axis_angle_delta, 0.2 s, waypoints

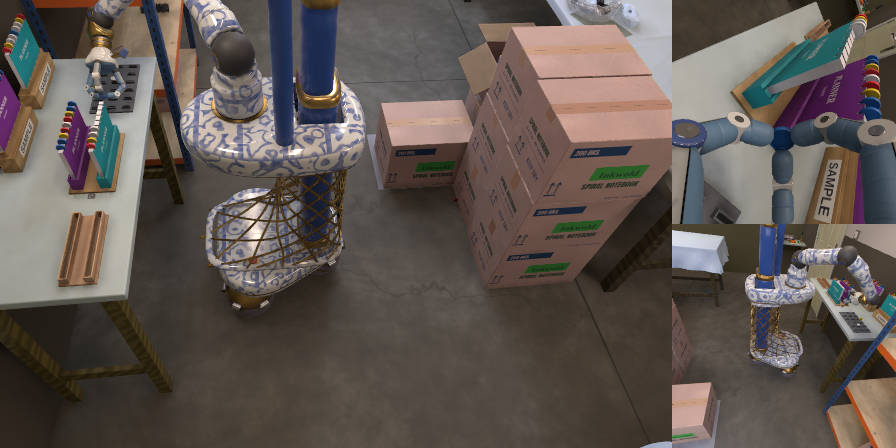R 463 -103 864, -1 89 -46, 86 24 44, 18, tips 0 -18 132, 14 7 132, -15 7 132. Base. Camera -21 1178 1915, -12 -58 -80, -99 12 6

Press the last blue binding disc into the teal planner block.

position: -0.5 0.5 1.1; rotation: 0.99 0.15 0.00 6.2; gripper: 0.3; thumb: 0.0 0.2 -0.1; index: -0.2 -0.2 -0.2; middle: 0.2 -0.2 -0.1
base: 0.0 0.0 0.0
